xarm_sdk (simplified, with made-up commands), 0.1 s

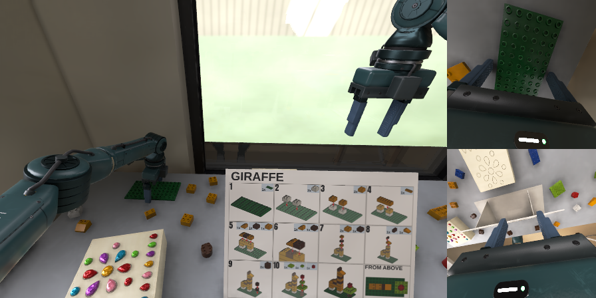R 486 -290 1088, 0 0 -100, 0 -100 0, 60. L 636 297 754, 0 21 -98, 100 -1 0, 110. Base. Camera 119 4 1255, 85 4 -52, 4 -100 0
right.set_servo_cartesian([486.1, -289.6, 1088.1, -179.9, 0.0, 0.0])
right.set_gripper_position(465)
left.set_servo_cartesian([636.2, 297.1, 754.4, 179.9, -12.0, 89.4])
left.set_gripper_position(850)
base.move(0.0, 0.0, 0.0)

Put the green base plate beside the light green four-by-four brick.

left.set_servo_cartesian([636.3, 296.3, 754.5, 179.8, -12.0, 89.5])
left.set_gripper_position(550)
